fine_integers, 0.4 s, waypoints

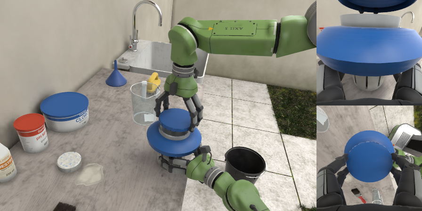R 576 187 180, -1 0 -100, -91 -41 1, 97, tips 19 -55 147, 18 58 148, -18 60 147, -18 -59 147. L 564 195 67, 98 17 -5, 17 -99 0, 86, tips 18 51 146, 18 -51 147, -18 -51 147, -18 51 146. Camera 99 567 608, 71 -45 -54, -51 -86 6
57643,18741,18047,26323,-16991,-69,9664,1949,-5510,14725,1842,5755,14754,-1842,5966,14748,-1842,-5886,14725,56353,19523,6657,-21915,-1915,-20781,8618,1836,5096,14633,1842,-5122,14666,-1842,-5103,14675,-1842,5063,14646

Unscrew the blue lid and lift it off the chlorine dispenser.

63949,11888,18559,26334,-16970,-88,8173,1856,-1108,14022,2042,-746,13154,-1642,-734,13248,-1642,814,13125,56345,19392,6665,-21915,-1911,-20783,9140,1836,5286,14644,1842,-5439,14657,-1842,-5424,14666,-1842,5333,14683
